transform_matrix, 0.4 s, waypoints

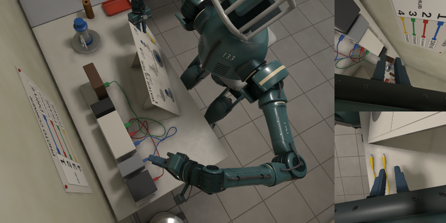R 199 -416 97, 6 26 -96, 100 2 6, 20. L 567 206 351, 43 -72 -55, 21 -52 83, 19. Base. Camera 643 289 1134, -26 -23 -94, -80 59 7
right matrix: -0.032 0.998 0.057 0.199 0.965 0.016 0.261 -0.416 0.260 0.063 -0.964 0.097; gripper: 0.020
left matrix: 0.879 0.213 0.426 0.567 0.472 -0.515 -0.716 0.206 0.067 0.830 -0.554 0.351; gripper: 0.019
base: 0.000 0.000 0.000

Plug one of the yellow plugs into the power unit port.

right matrix: 0.135 0.990 0.047 0.182 0.951 -0.143 0.275 -0.400 0.279 0.008 -0.960 0.083
left matrix: 0.879 0.213 0.426 0.567 0.472 -0.515 -0.716 0.206 0.067 0.830 -0.553 0.351
